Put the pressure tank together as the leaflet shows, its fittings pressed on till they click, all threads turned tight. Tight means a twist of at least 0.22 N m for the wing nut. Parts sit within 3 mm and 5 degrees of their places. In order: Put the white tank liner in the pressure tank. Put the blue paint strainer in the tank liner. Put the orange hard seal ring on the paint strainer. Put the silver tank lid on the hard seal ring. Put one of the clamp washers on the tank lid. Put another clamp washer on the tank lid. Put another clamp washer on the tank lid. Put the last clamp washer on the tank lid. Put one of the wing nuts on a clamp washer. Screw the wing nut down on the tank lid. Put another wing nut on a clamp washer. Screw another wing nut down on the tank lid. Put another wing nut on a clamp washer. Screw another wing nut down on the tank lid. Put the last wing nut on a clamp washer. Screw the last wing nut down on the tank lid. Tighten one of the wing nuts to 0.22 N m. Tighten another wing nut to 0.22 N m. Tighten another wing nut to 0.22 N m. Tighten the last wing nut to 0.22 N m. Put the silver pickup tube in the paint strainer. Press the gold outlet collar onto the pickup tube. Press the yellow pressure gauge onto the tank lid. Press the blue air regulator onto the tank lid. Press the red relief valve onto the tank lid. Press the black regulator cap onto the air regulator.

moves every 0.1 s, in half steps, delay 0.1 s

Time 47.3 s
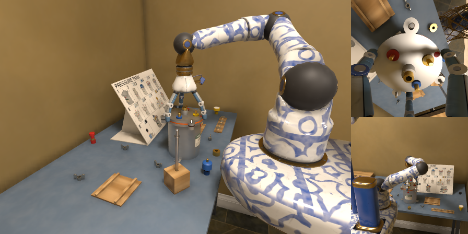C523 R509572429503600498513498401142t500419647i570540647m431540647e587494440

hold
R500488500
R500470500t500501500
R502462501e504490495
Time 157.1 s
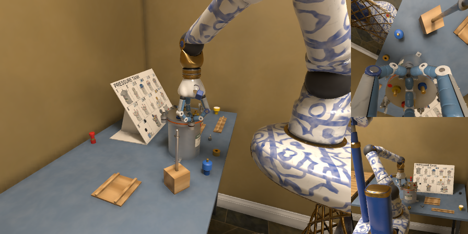C523 R514569410501600500406501533011t500485633i511505633m487507633e554469351

R502496505t500499500i501501500m499501500
Rt500498500i501501500m498501500
Rt500498500i501502500m498501500
R499498502500496500500t500494499i505504499m495503500
R493494490500468500500t500488499i512509498m491505500
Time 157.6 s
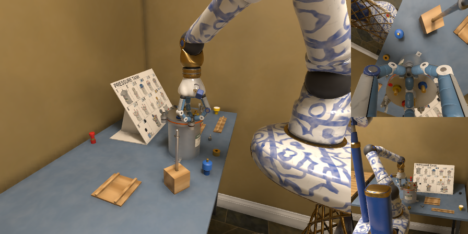C523 R514568411501600500406501534016t500483633i513506634m485508633e554468352

R486490477497438501500t500481500i518512498m487507501
R480488467497422501500t500484505i517511505m485509507e524476510
R480486465499420502500t500484514i515509513m485509513e525480507
R482488462499420502500t500488513i511506513m486508512e525478507
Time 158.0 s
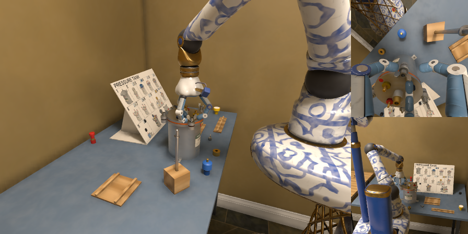C523 R510566406501600500401501489055t500463636i531518635m470517637e559464354

R486490461498422504500i507504509m492505507e526478511
R492494464498422504500i503502503e525478513
R495498467499426502500
R488498484500454500500
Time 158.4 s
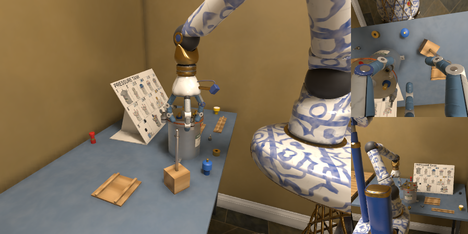C523 R508565398500600500424500435077t500453647i540523647m460523647e564459356

R477500503500484500500
R473500517
R476500524
R483500530
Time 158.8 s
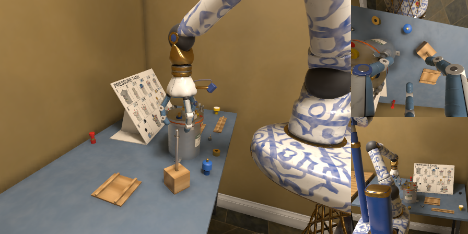C523 R503565399500600500433500425077t500453647i540524646m460523647e560461358

R490500533
R503500534
R515500531
R525500522t500497500
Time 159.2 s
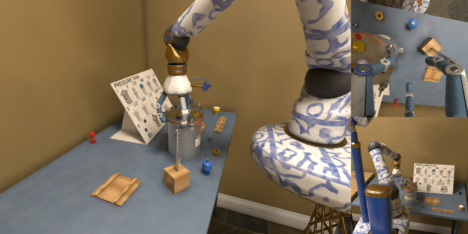C523 R502565405500600500433500426075t500456647i540524646m460523647e558461361

R530500511t500496500e514490502
R531500498e519488495
R529500489t500496500e522488494
R519500491e515492496
